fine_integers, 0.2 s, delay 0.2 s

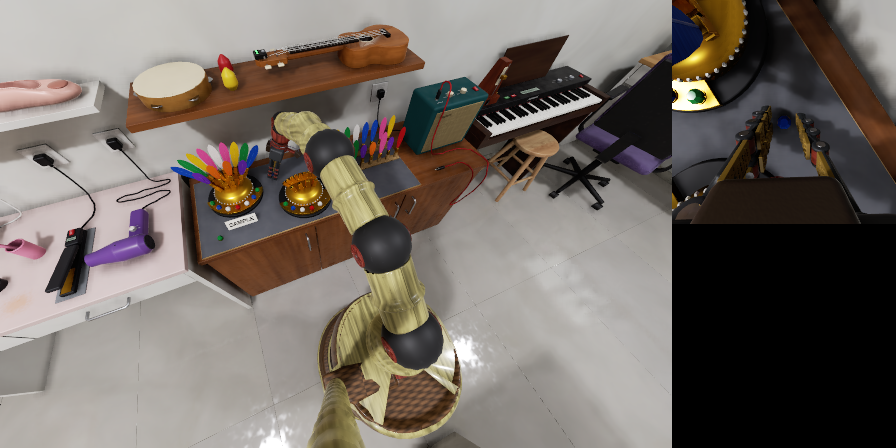R 835 232 36, 14 32 -94, 91 -42 0, 34. Base. Camera 45 174 808, 49 -15 -86, -29 -96 0
83524,23208,3603,-24535,-15758,-4362,3438,0,0,0

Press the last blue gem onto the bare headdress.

83521,23225,3601,-24533,-15760,-4368,42,7,2,0
